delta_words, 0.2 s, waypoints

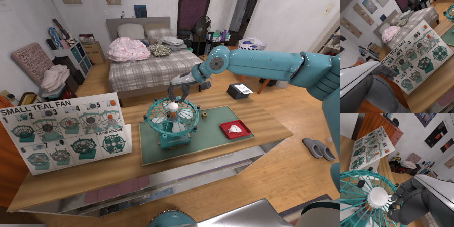R 31 321 401, -10 99 -1, -88 -8 47, 20, tips 15 29 124, 24 64 125, 6 65 125. L -467 233 26, 0 100 0, 25 0 -97, 96, tips 15 12 123, 21 -106 124, 4 -106 125. Base. Head -14 46. Camera 550, 0 72 70, 100 0 0

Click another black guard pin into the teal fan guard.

R right 0 close 10t500505500i500495500m500496500 L right 0 B500500500
